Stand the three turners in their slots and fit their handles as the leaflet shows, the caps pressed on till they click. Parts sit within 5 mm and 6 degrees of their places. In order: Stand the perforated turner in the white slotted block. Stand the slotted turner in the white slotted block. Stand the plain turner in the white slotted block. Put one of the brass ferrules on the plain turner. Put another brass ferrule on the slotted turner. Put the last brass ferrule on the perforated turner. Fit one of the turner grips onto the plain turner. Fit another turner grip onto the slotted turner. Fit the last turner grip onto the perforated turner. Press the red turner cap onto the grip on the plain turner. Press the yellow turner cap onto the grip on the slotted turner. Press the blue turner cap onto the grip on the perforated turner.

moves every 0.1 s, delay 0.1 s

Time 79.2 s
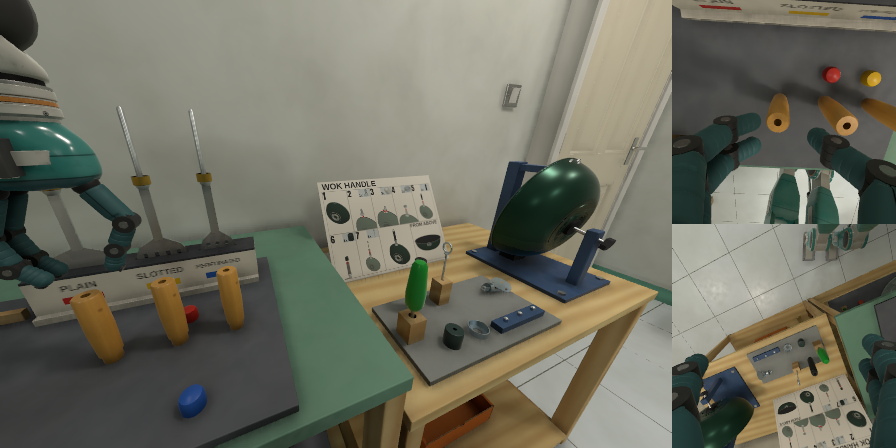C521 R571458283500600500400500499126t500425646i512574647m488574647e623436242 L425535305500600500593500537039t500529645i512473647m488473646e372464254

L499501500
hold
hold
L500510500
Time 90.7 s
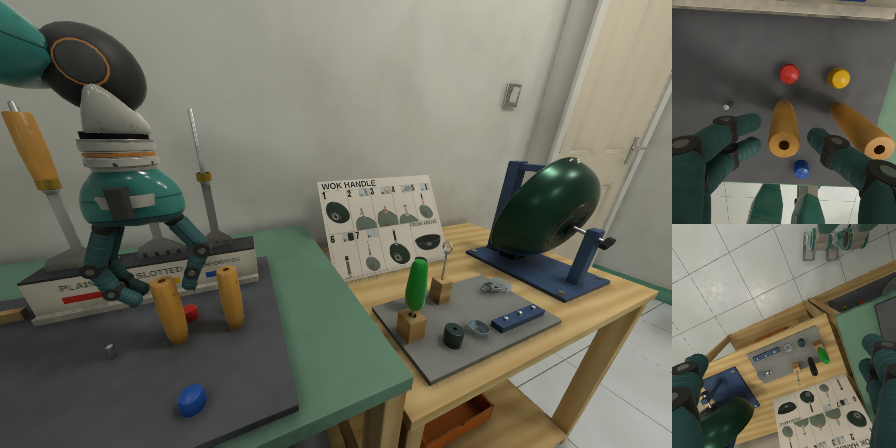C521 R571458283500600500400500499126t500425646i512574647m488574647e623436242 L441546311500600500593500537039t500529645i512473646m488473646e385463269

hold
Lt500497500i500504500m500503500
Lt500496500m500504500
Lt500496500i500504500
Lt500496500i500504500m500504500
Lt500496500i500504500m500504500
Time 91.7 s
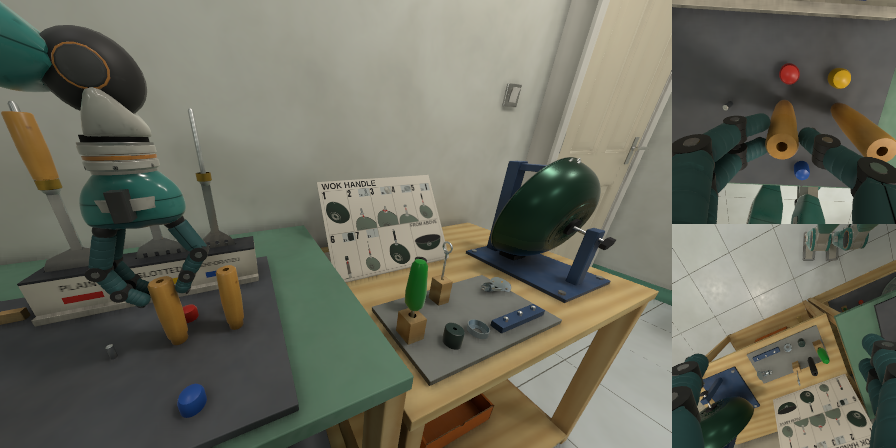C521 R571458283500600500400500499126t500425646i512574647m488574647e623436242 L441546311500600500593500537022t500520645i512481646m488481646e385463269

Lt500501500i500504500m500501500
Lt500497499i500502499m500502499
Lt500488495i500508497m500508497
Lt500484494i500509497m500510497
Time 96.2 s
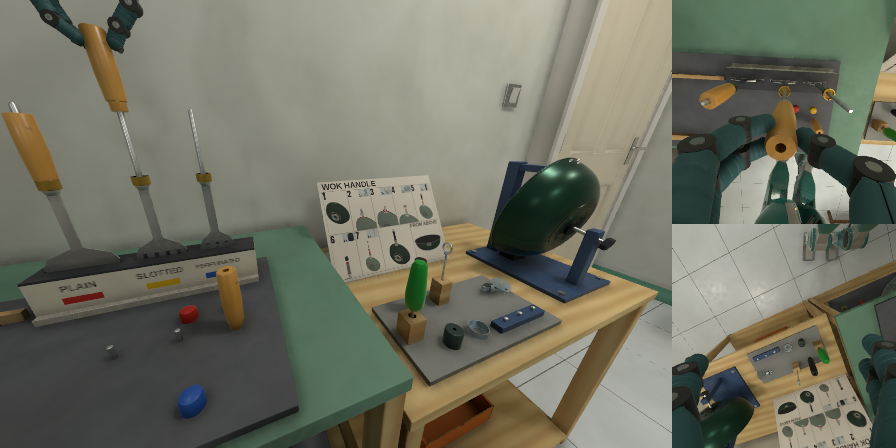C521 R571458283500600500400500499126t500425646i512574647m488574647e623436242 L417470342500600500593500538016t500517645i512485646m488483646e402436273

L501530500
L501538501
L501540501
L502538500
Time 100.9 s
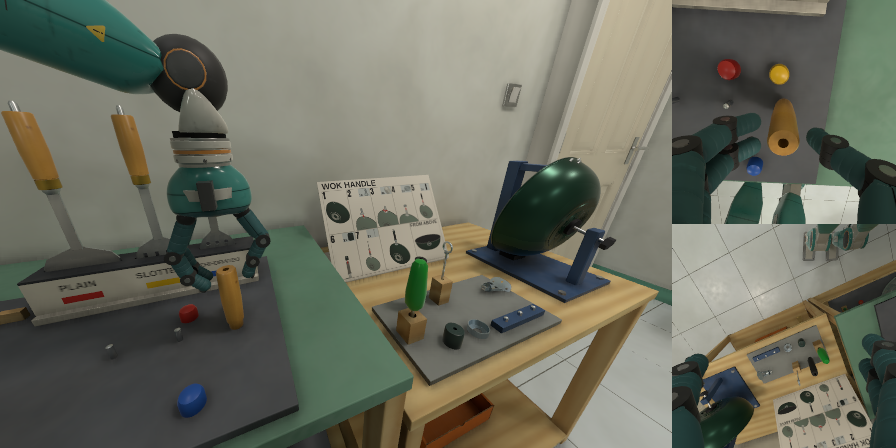C521 R571458283500600500400500499126t500425646i512574647m488574647e623436242 L459546318500600500593500537038t500528645i512473646m488473646e400463280

hold
Lt500497500i500503500m500504500
Lt500496500i500504500
Lt500496500i500504500m500504500
Lt500496500i500504500m500504500
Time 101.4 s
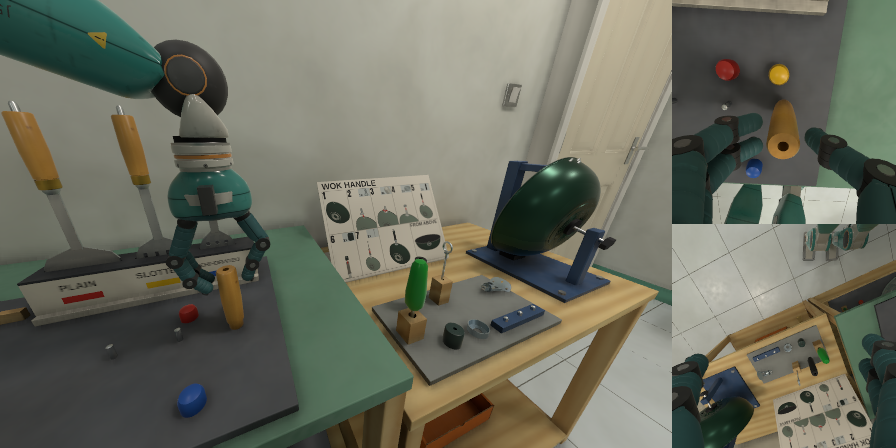C521 R571458283500600500400500499126t500425646i512574647m488574647e623436242 L459547318500600500593500537034t500526645i512475646m488475646e400463280

Lt500496500i500504500m500504500
Lt500496500i500504500m500504500
Lt500496500i500504500m500504500
Lt500496500i500504500m500504500
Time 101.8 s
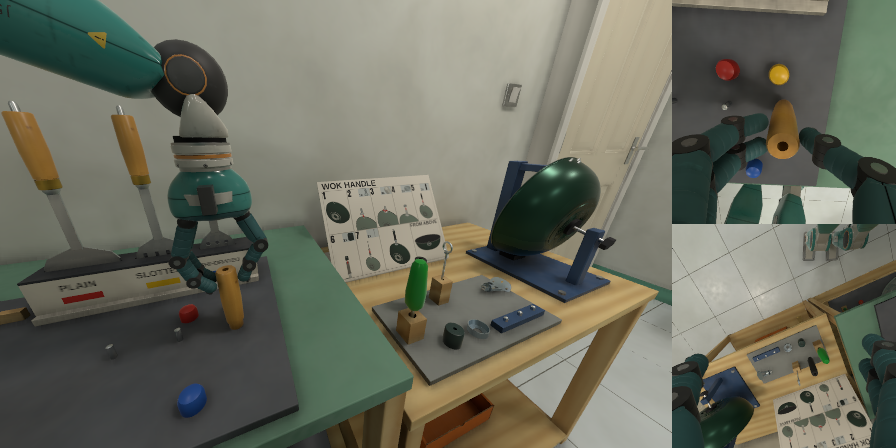C521 R571458283500600500400500499126t500425646i512574647m488574647e623436242 L459547318500600500593500537023t500520645i512480646m488480646e400463280

Lt500496500i500504500m500504500
Lt500501500i500499500m500499500
Lt500493497i500505498m500505498
Lt500485494i500511496m500511496
Lt500479491i500516494m500516494
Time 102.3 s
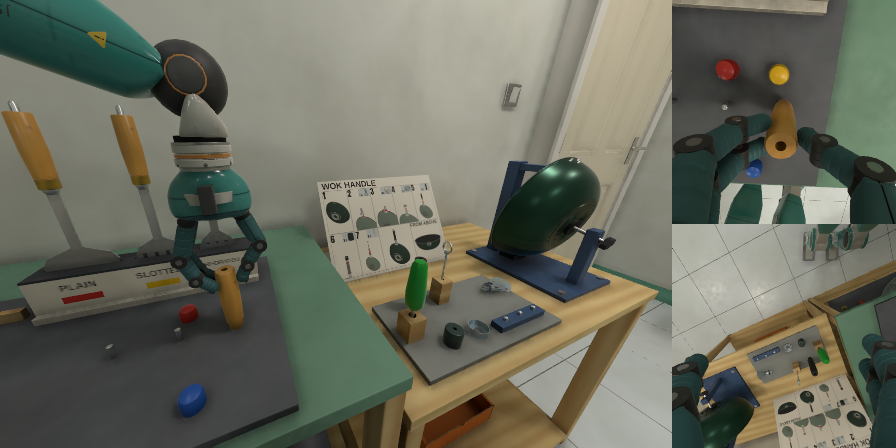C521 R571458283500600500400500499126t500425646i512574647m488574647e623436242 L459547318500600500593500537019t500518645i512482646m488482646e400463280

hold
Lm500516494
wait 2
L500490500
L500478501
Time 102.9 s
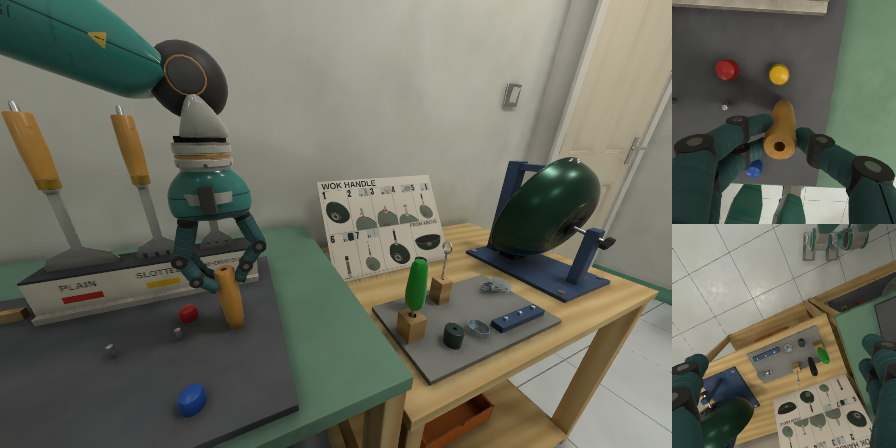C521 R571458283500600500400500499126t500425646i512574647m488574647e623436242 L459547318500600500593500537016t500516645i512483646m488483646e400463280

L499465503
L497456504
L494451509
L491451514e500476494
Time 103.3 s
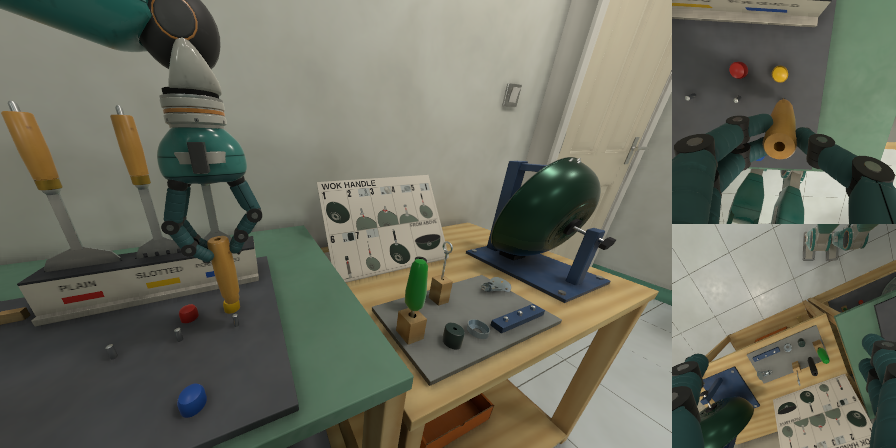C521 R571458283500600500400500499126t500425646i512574647m488574647e623436242 L458530320500600500593500537016t500516645i512483646m488483646e398455277

L490451516
L491450515
L491450514
L491450513
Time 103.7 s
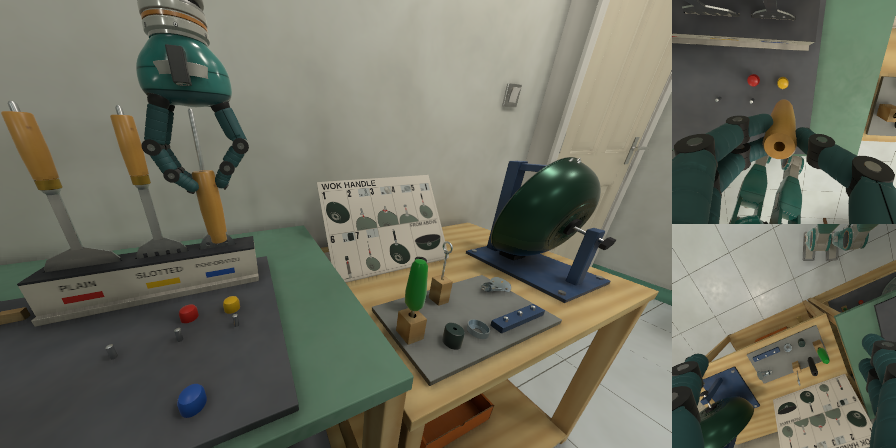C521 R571458283500600500400500499126t500425646i512574647m488574647e623436242 L454511325500600500593500537016t500516645i512483646m488483646e399448276

L490452513
L490452515
L489453519
L488454522
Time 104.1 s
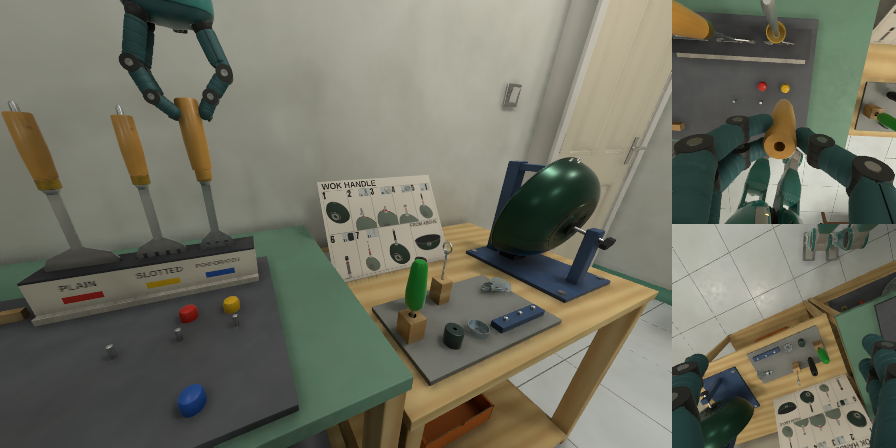C521 R571458283500600500400500499126t500425646i512574647m488574647e623436242 L449487332500600500593500537016t500516645i512483646m488483646e404439275

L487457525
L487461525
L489470520
L493480514
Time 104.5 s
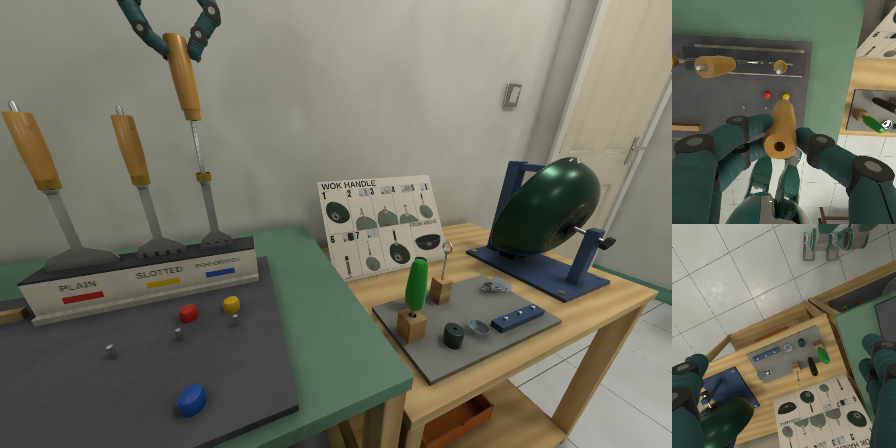C521 R571458283500600500400500499126t500425646i512574647m488574647e623436242 L444469343500600499593500537016t500516645i512483646m488483646e417434279

L496490508
L498496503
hold
hold
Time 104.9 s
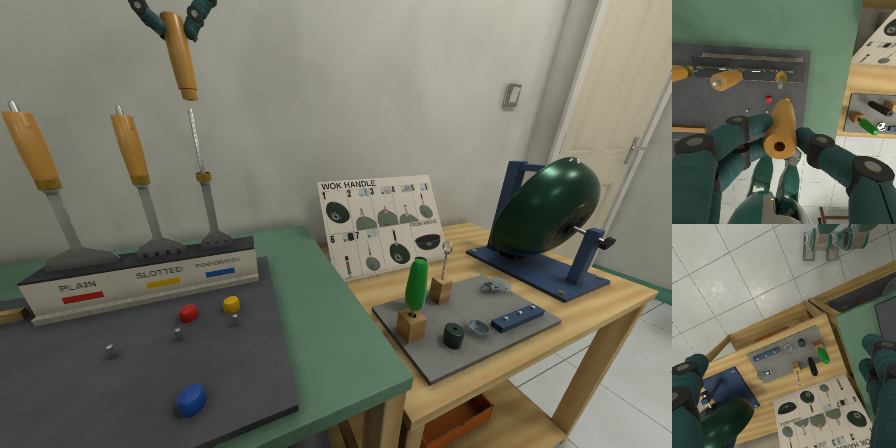C521 R571458283500600500400500499126t500425646i512574647m488574647e623436242 L442465345500600500593500537016t500516645i512483646m488483646e421433279

hold
L496501507
L491502513
L492505512
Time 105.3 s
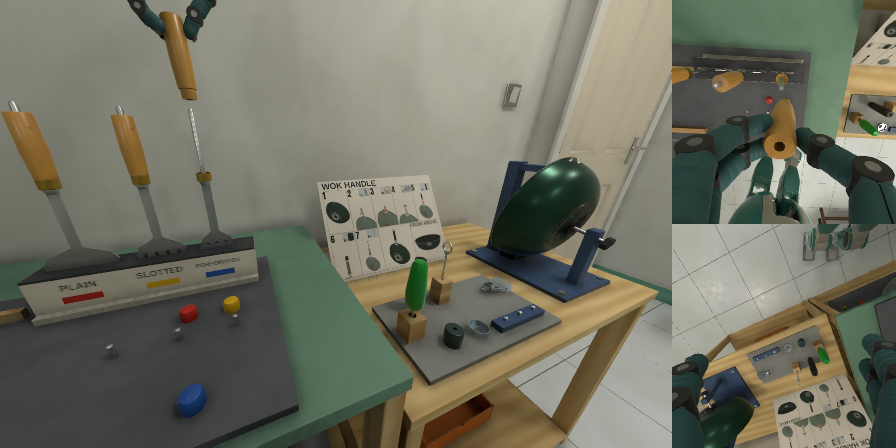C521 R571458283500600500400500499126t500425646i512574647m488574647e623436242 L442465346500600500593500538016t500516645i512483646m488483646e422434280

L494507509
L497508505
L499508501
L500505500
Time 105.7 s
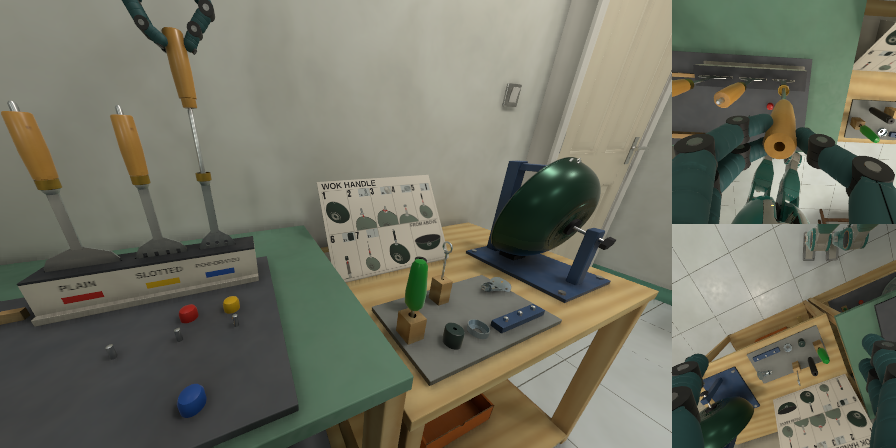C521 R571458283500600500400500499126t500425646i512574647m488574647e623436242 L439468350500600500593500538016t500516645i512483646m488483646e425436282

L500502500
hold
hold
L500509500
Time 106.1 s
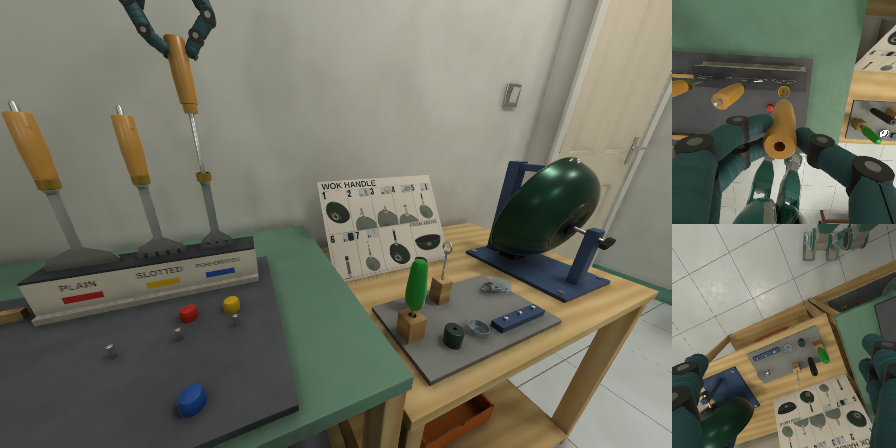C521 R571458283500600500400500499126t500425646i512574647m488574647e623436242 L439469350500600500593500538016t500516645i512483646m488483646e425436282

L500519500
L500530500
L501537501
L502540500e482514500
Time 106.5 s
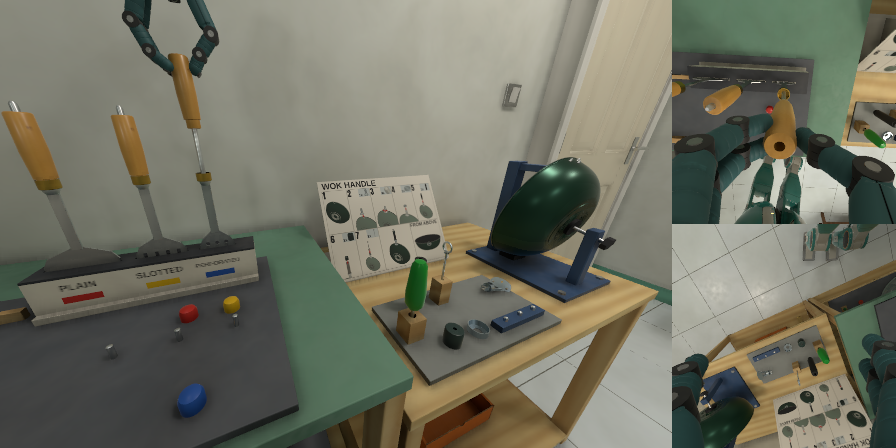C521 R571458283500600500400500499126t500425646i512574647m488574647e623436242 L439479350499600500593501537016t500516645i512483646m488483646e417441282

L502538500e485513499
L501530500e489511500
L500522500t500486494i500512496m500512496e493509500
L500512500t500495498i500504499m500504499
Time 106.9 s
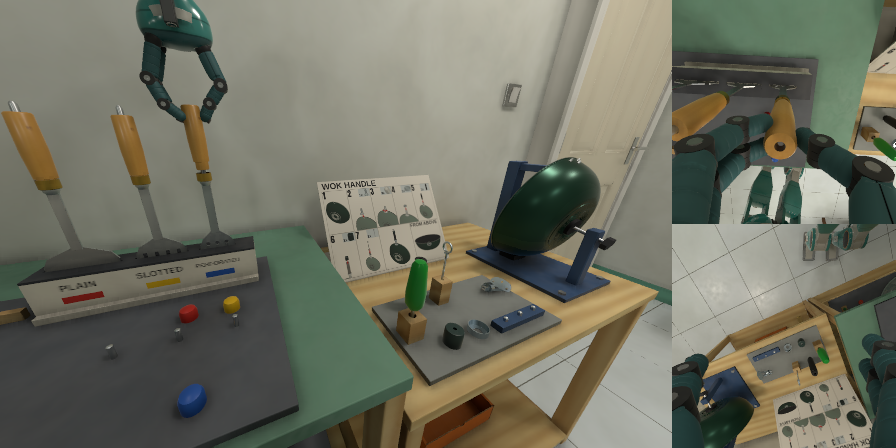C521 R571458283500600500400500499126t500425646i512574647m488574647e623436242 L440494350499600500593501537016t500516645i512483646m488483646e412446282

Lt500501500i500499500m500499500
Lt500502500i500498500m500498500
Lt500503500i500497500m500497500
Lt500503500i500496500m500496500
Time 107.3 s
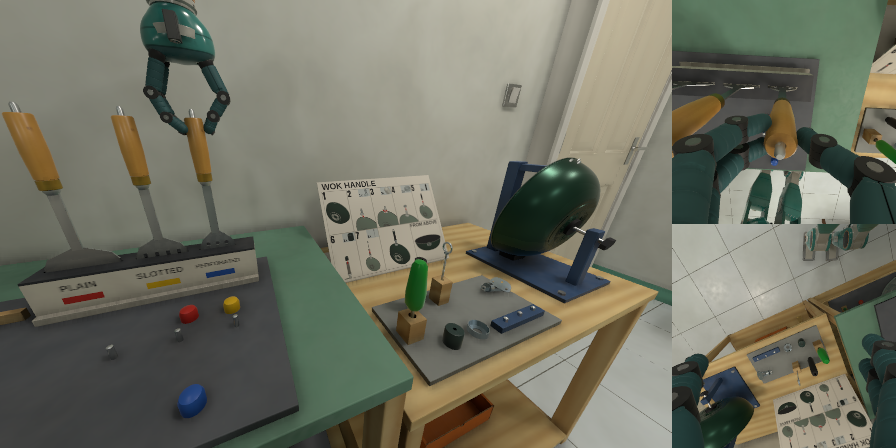C521 R571458283500600500400500499126t500425646i512574647m488574647e623436242 L440496350500600500593500537021t500519645i512481646m488481646e412447282

Lt500508500i500492500m500492500
Li500494500
Lt500506500i500496500
hold
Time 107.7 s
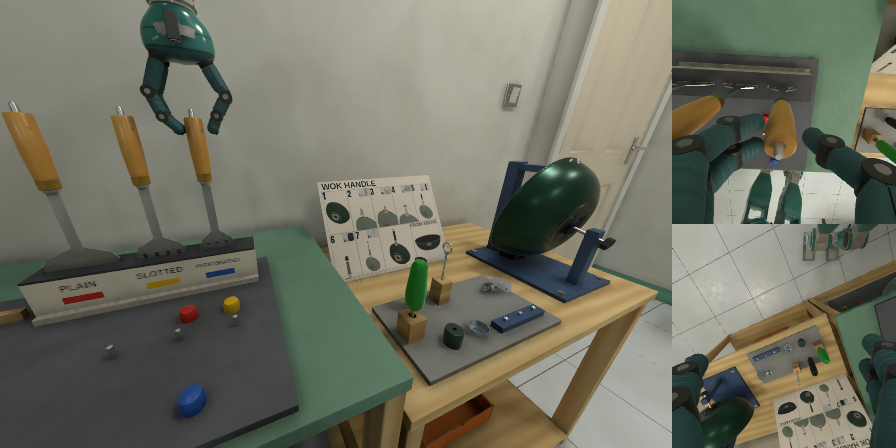C521 R571458283500600500400500499126t500425646i512574647m488574647e623436242 L440496350500600500593500537036t500527645i512474646m488474646e412447282

hold
hold
L503497491
L506495481t500495499i500503499m500503499
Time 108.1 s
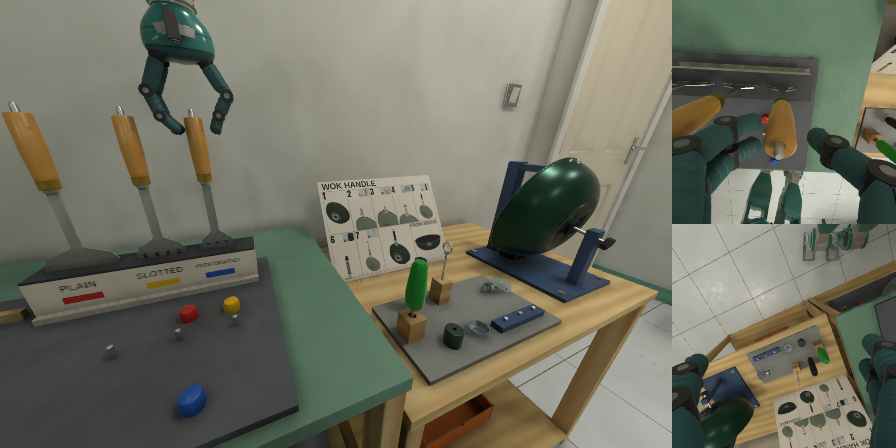C521 R571458283500600500400500499126t500425646i512574647m488574647e623436242 L440496350500600500593500538038t500529645i512473646m488473646e412447282

L506502473t500498500i500501500m500502500
L505514469t500494499i500504500m500505500
L502528467t500501501i500500501m500500501
L498537467
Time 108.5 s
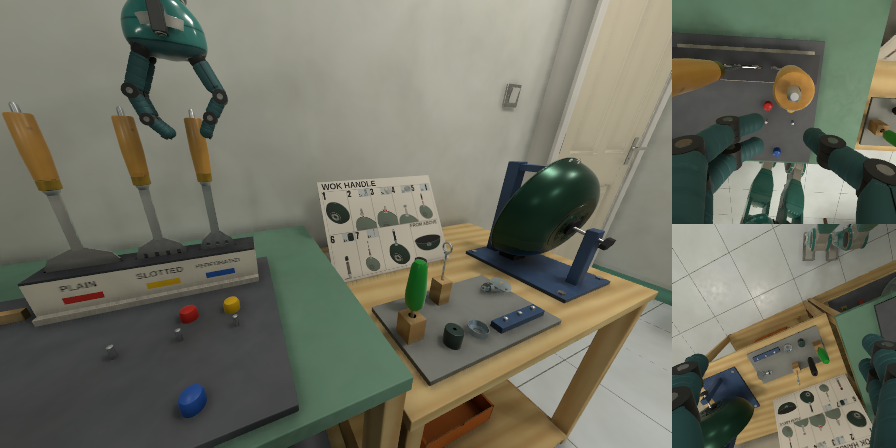C521 R571458283500600500400500499126t500425646i512574647m488574647e623436242 L442501336499600500593500537031t500524645i512476646m488476646e399446275

L497541466
L498542466
L498544470e482511490
L497548477e488512494
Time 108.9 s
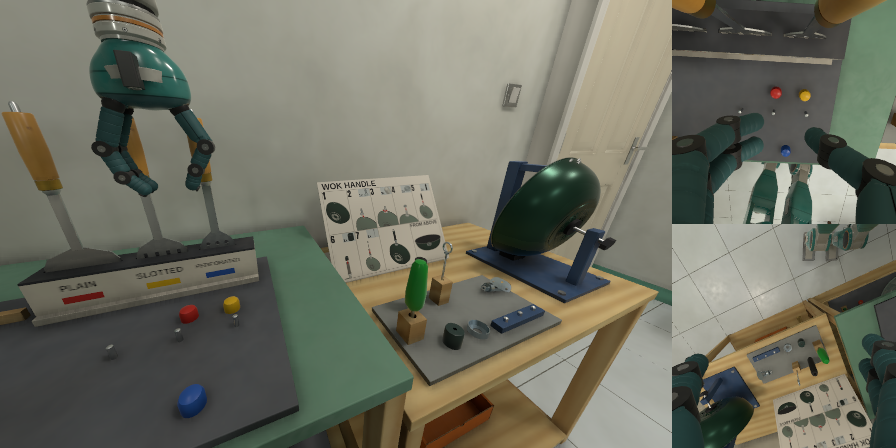C521 R571458283500600500400500499126t500425646i512574647m488574647e623436242 L441519322500600500593500537035t500527646i512475647m488475647e389451270

L497551488e494519500
L497552499
L497553505
L496550508
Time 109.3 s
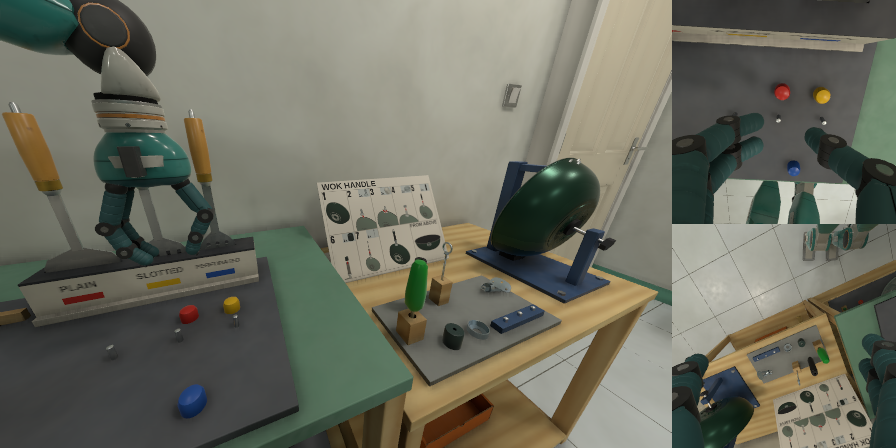C521 R571458283500600500400500499126t500425646i512574647m488574647e623436242 L440542320500600500593500537035t500527646i512475647m488475647e388461272

L495538507
L496526504
L498513502
L499506501
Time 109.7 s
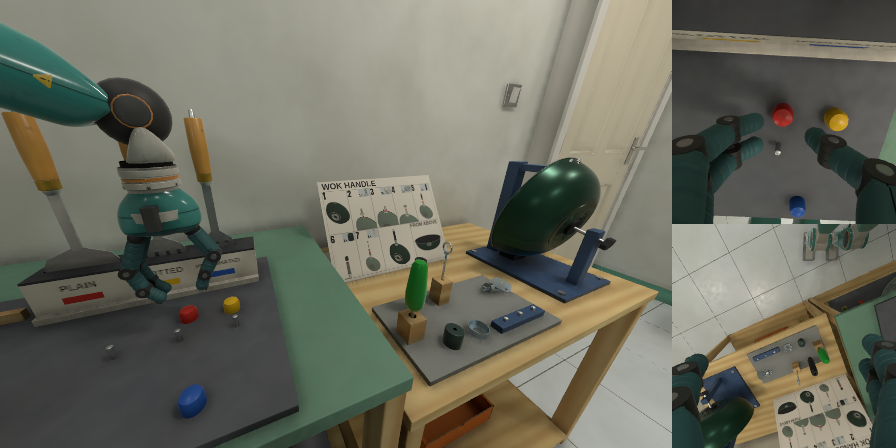C521 R571458283500600500400500499126t500425646i512574647m488574647e623436242 L438555322500600500593500537035t500527646i512475647m488475647e390468273

hold
hold
hold
L500510500
L500520500
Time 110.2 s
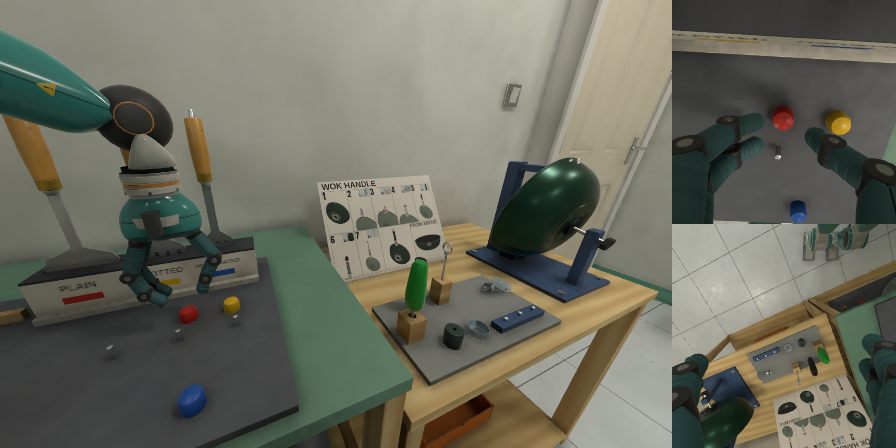C521 R571458283500600500400500499126t500425646i512574647m488574647e623436242 L438555322500600500593500537035t500527646i512475647m488475647e390469274

L500524499
L500521499
L499513500
hold
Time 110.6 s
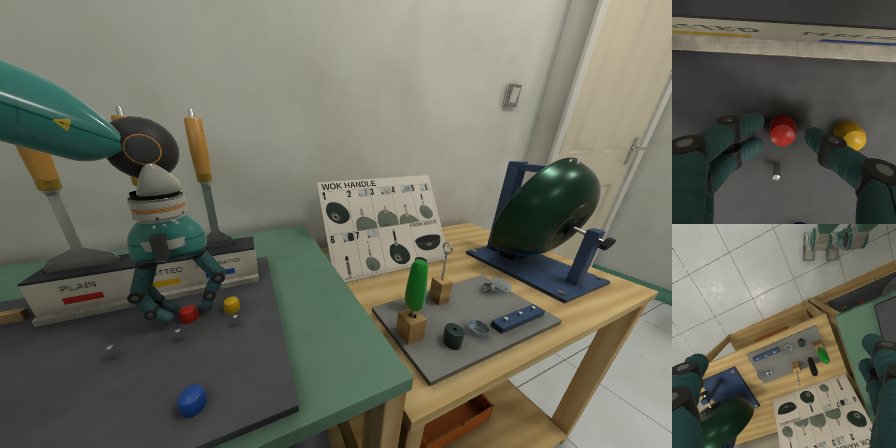C521 R571458283500600500400500499126t500425646i512574647m488574647e623436242 L438565322500600500593500537035t500527646i512475647m488475647e391474275

hold
Lt500495500i500504500m500505500
Li500505500
Lt500495500i500505500m500505500
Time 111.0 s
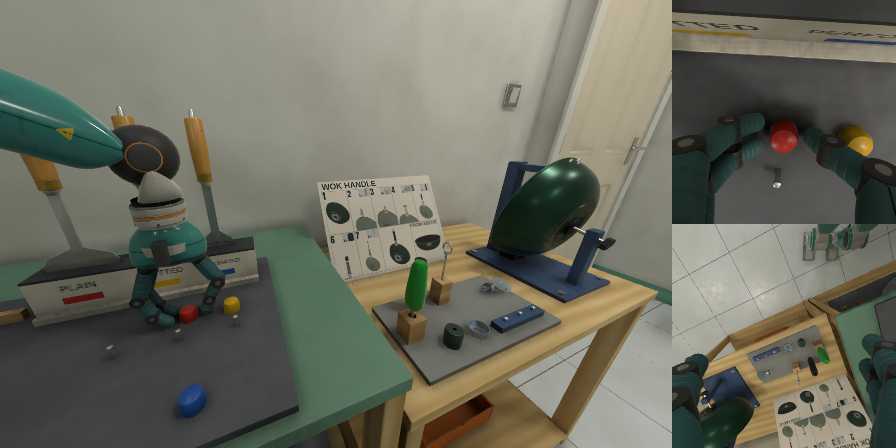C521 R571458283500600500400500499126t500425646i512574647m488574647e623436242 L438565322500600500593500537028t500523646i512478647m488478647e391474275

Lt500495500i500505500m500505500
Lt500495500i500505500m500505500
Lt500495500i500505500m500505500
Lt500497500i500505500m500501500
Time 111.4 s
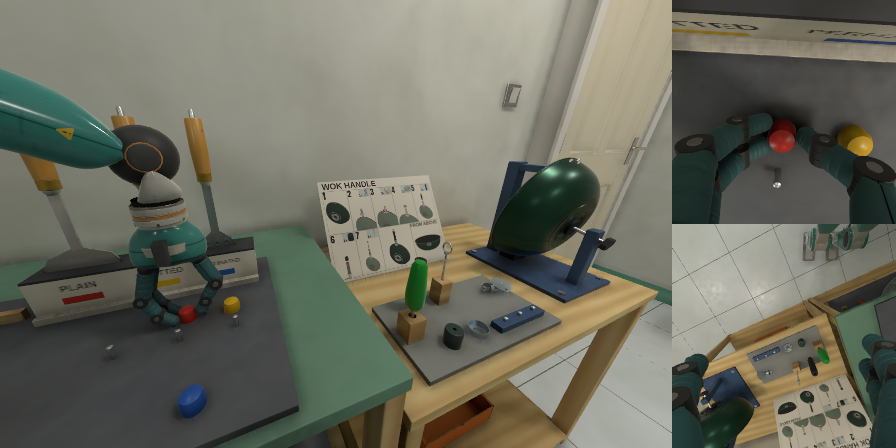C521 R571458283500600500400500499126t500425646i512574647m488574647e623436242 L438565322500600500593500537018t500518646i512483647m488482647e391474275

Lt500500499i500505500
Lt500496499i500502499m500503499
Lt500491497i500504498m500508498
Lt500488496i500506497m500509497
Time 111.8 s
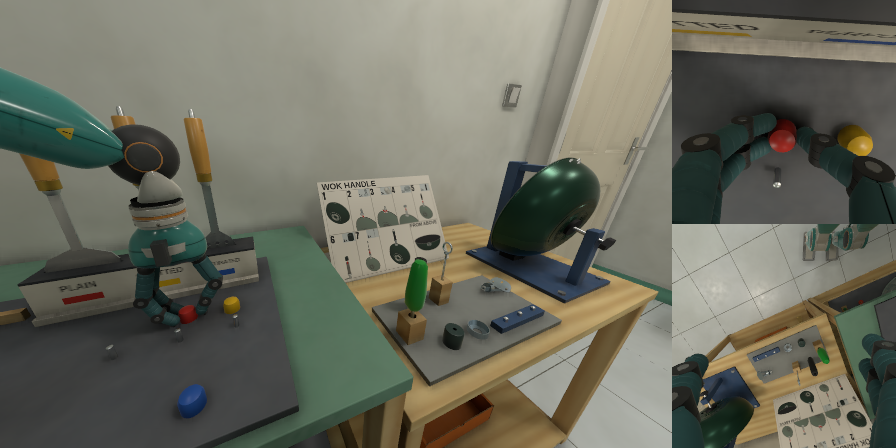C521 R571458283500600500400500499126t500425646i512574647m488574647e623436242 L438565322500600500593500537016t500517646i512485647m488483647e391474275

Lt500490496
Li500507498m500509497
hold
Lt500491497
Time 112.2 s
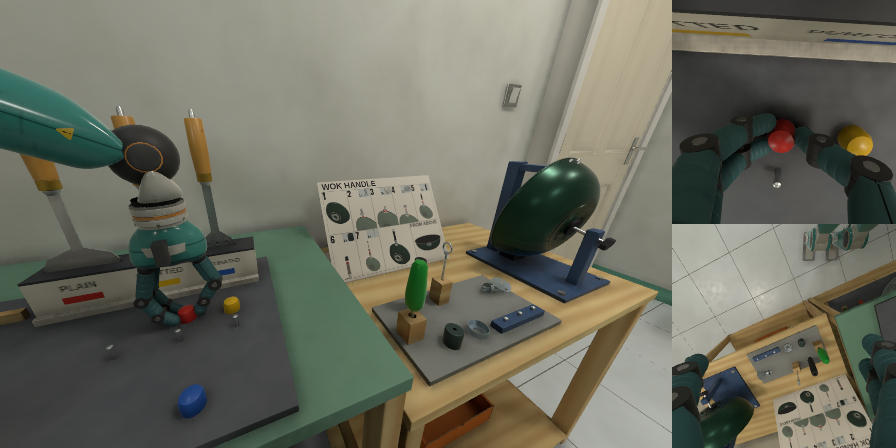C521 R571458283500600500400500499126t500425646i512574647m488574647e623436242 L438565322500600500593500537015t500516645i512485647m488483647e391474275

hold
hold
L500490499e499491500
L500479498
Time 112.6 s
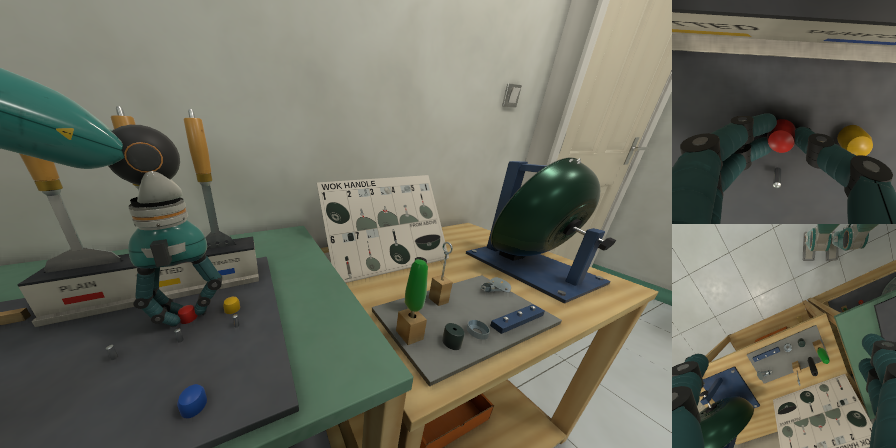C521 R571458283500600500400500499126t500425646i512574647m488574647e623436242 L438564322500600500593500537015t500516645i512485647m488483647e391472275

L499466495
L496456490
L491452487
L486452486t500490496i500508497m500510496
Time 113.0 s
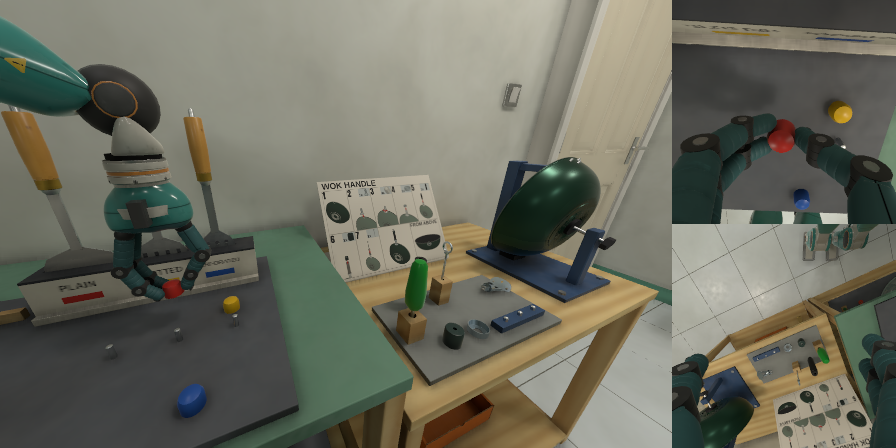C521 R571458283500600500400500499126t500425646i512574647m488574647e623436242 L436546318500600500593500537015t500516645i512486647m488483647e385462269

L483452487t500488496m500511496
L482452488t500487495i500509496m500512496
L481453489e487475477
L479453490e488478477
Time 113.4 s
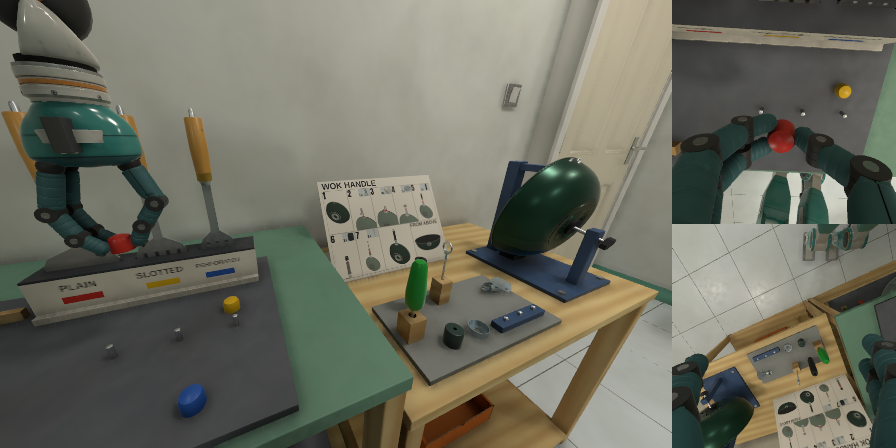C521 R571458283500600500400500499126t500425646i512574647m488574647e623436242 L430528313500600500593500537015t500516645i512486646m488483647e380455262

L477453494e489483478
L475455498
L472456504
L470459509
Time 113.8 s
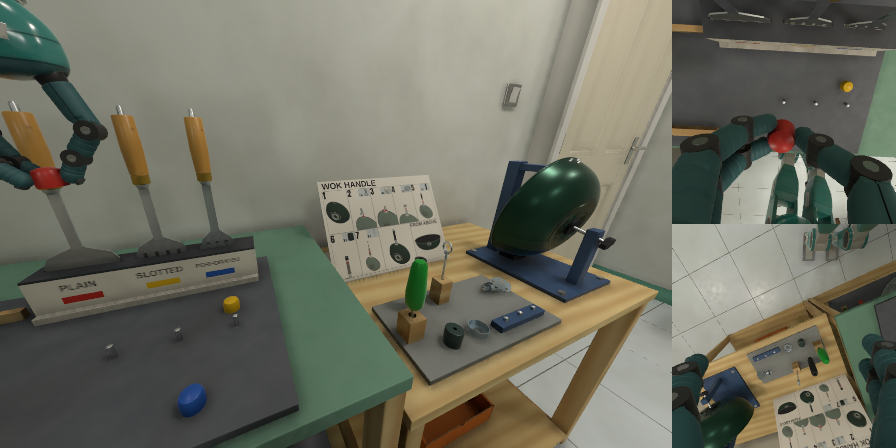C521 R571458283500600500400500499126t500425646i512574647m488574647e623436242 L419507311500600500593500537015t500516645i512486646m488483647e375447252

L468462515
L467466519
L467470523
L468474525
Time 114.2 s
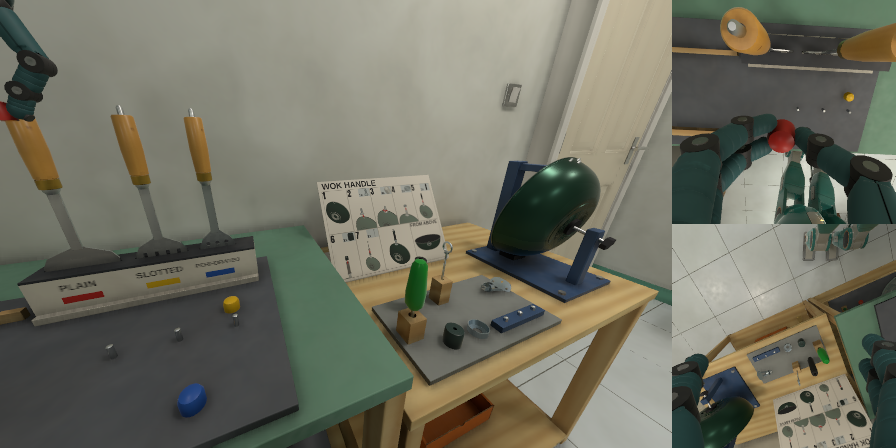C521 R571458283500600500400500499126t500425646i512574647m488574647e623436242 L403490319500600500593500537015t500516645i512486646m488483647e376443251

L474481521
L483488515
L491494508
L497498504
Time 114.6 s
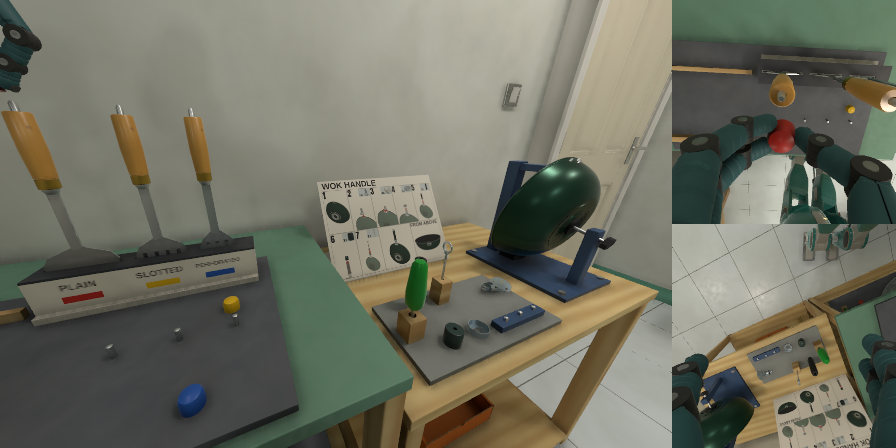C521 R571458283500600500400500499126t500425646i512574647m488574647e623436242 L395484326500600499593500537015t500516645i512486646m488483647e379442256

L499500501
hold
hold
L497501507500500501500
L495502514
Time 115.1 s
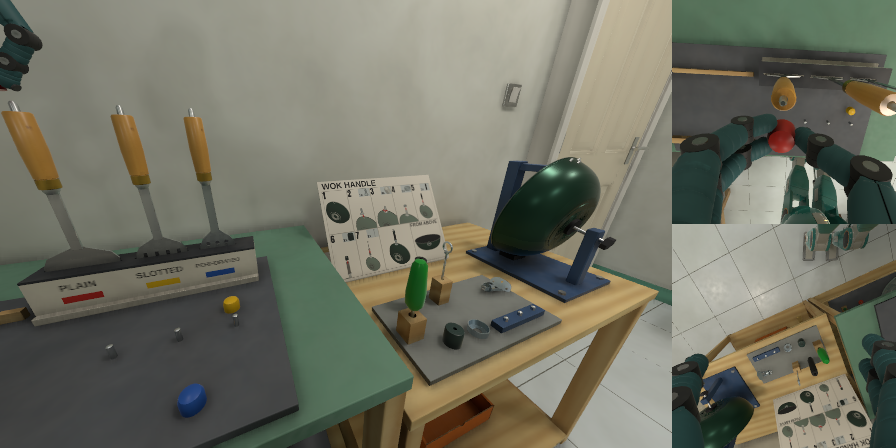C521 R571458283500600500400500499126t500425646i512574647m488574647e623436242 L394484327500600500593500537015t500516645i512486646m488483647e380442257

L496505514499500501500e510500512
L496507510499500502500e508499509
L498507506
L500508502
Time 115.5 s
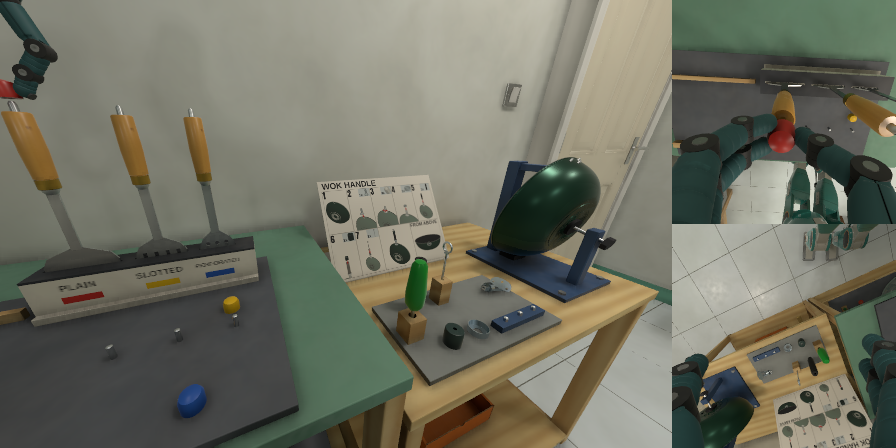C521 R571458283500600500400500499126t500425646i512574647m488574647e623436242 L393486331498600499593503537015t500516645i512486646m488483647e383443260

L500506500
hold
hold
hold
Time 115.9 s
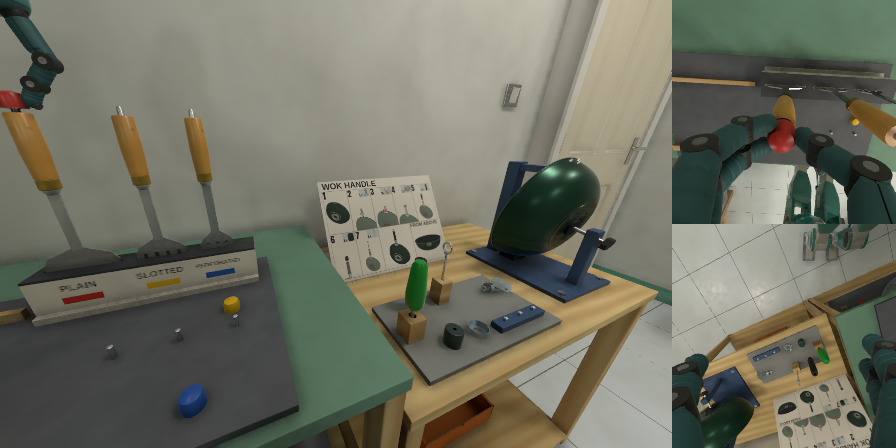C521 R571458283500600500400500499126t500425646i512574647m488574647e623436242 L392488332497600499593503537015t500516645i512486646m488483647e383444260

L500503500t500480491i500514495m500518493
L500506500t500472485i500520491m500524489
L500508500i500521491
L500509500i500521490m500525489
L500511500
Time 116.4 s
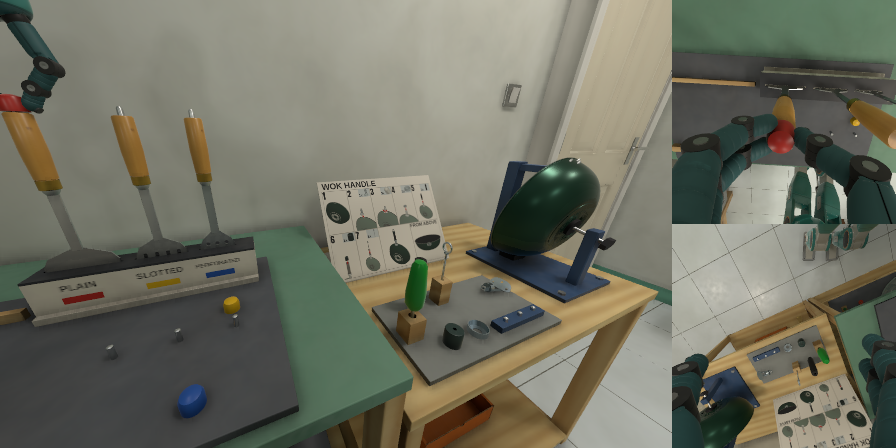C521 R571458283500600500400500499126t500425646i512574647m488574647e623436242 L393489332497600499593503537013t500515645i512486646m488483646e382444260

L499513501
L499513501m500524490
L499513501
L499509501
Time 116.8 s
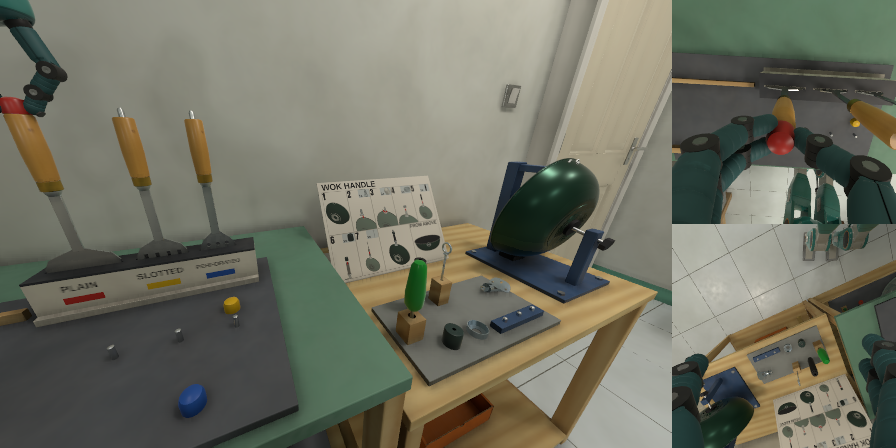C520 R571458283500600500400500499126t500425646i512574647m488574647e623436242 L392490332497600500593503538012t500515644i512487645m488484646e382445261

L499505501
L499501501
L499497500
L500497500
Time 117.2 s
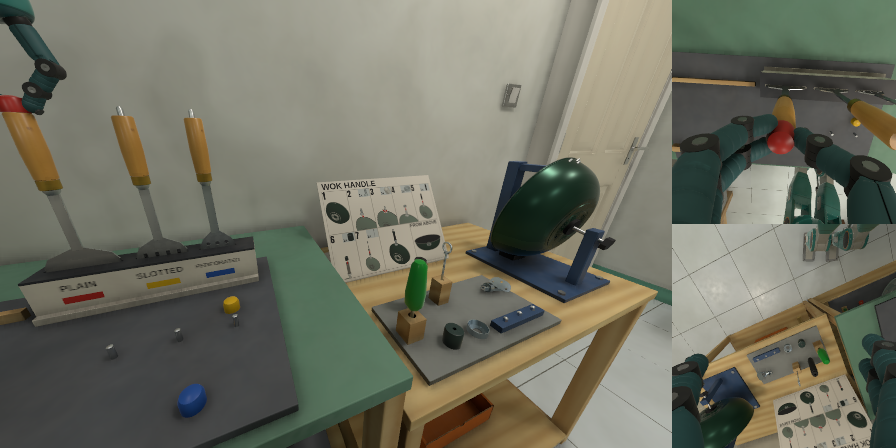C521 R571458283500600500400500499126t500425646i512574647m488574647e623436242 L392489332497600498593503538013t500515645i512487645m488483646e382444261

hold
hold
hold
L500499500500500499500
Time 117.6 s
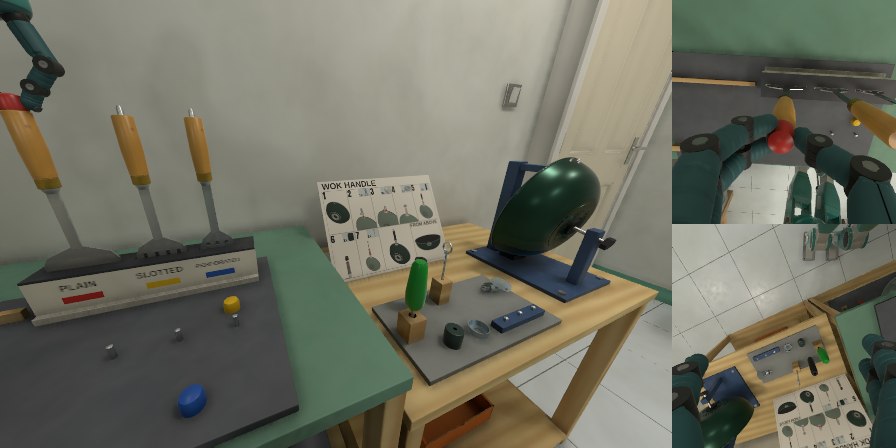C521 R571458282500600501400500499126t500425646i512574647m488574647e623436242 L392489332497600499593503537013t500515645i512487646m488483646e382444260

L500500500
L500501500
L500503500t500479490i500516494m500518493
Lt500492497i500506498m500506498
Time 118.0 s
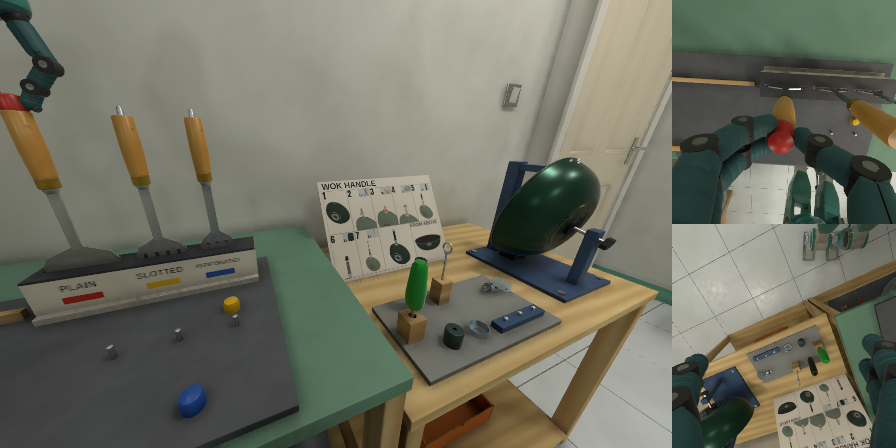C521 R571458283500600501400500499126t500425646i512574647m488574647e623436242 L392489332498600499593503538013t500515645i512487646m488483646e382444260

Lt500501500i500499500m500499500
Lt500502500i500498500m500498500
Lt500502500i500497500m500497500
Lt500503500i500496500m500496500
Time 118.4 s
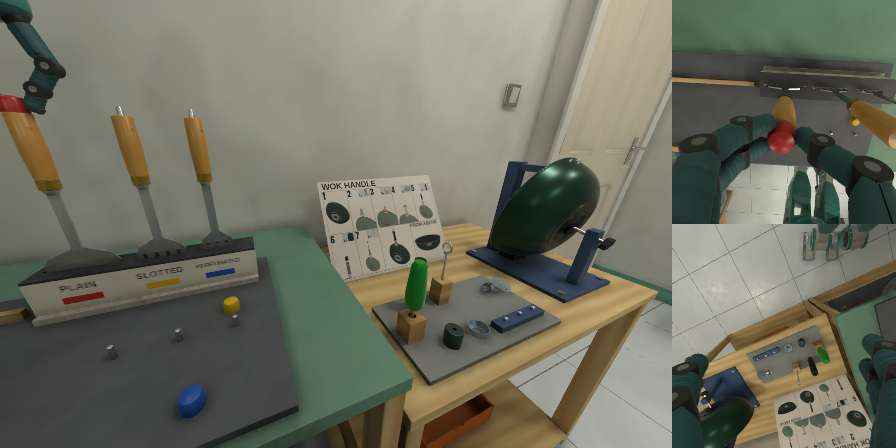C521 R571458283500600500400500499126t500425646i512574647m488574647e623436242 L392490332498600499593502537018t500518645i512485646m488481647e382444260

Lt500508500i500491500m500493500
Lt500508500m500495500
hold
Lt500502500
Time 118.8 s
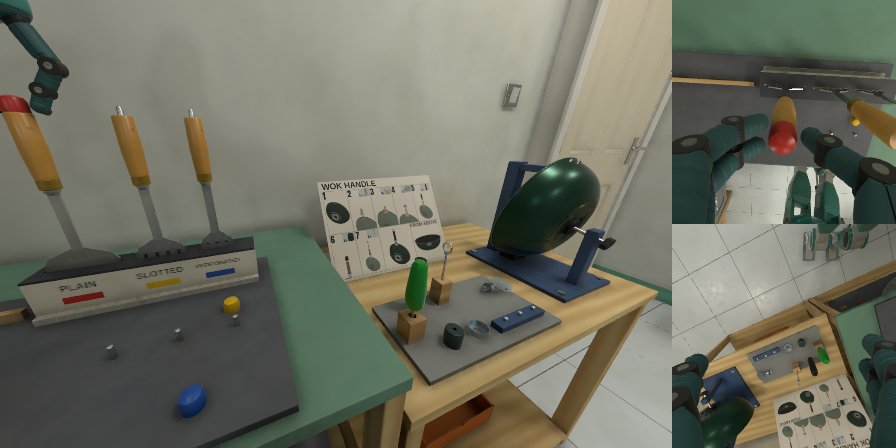C521 R571458283500600500400500499126t500425646i512574647m488574647e623436242 L392490332498600499593502537032t500526645i512477646m488475647e382444260

hold
Li500499501
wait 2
L504497492
L507495483
